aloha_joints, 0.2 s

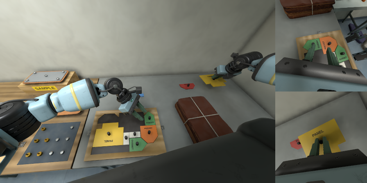R joints 121 77 -111 74 -94 50 20, 547 -659 119, 45 -17 -88, -34 -94 1, 13. L joints 99 13 -90 87 -68 62 -62, 404 -101 99, -39 -54 -74, -81 59 0, 38. Torso joints 433. Base. Head -14 48. Camera 176 -19 542, 65 -16 -74, -24 -97 0
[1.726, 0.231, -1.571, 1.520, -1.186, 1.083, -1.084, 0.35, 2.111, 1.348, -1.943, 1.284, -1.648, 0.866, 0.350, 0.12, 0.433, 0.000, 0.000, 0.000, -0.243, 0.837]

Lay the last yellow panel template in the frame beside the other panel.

[1.747, 0.251, -1.561, 1.433, -1.199, 1.067, -1.039, 0.35, 2.193, 1.393, -1.991, 1.516, -1.795, 0.931, 0.579, 0.00, 0.433, 0.000, 0.000, 0.000, -0.242, 0.836]
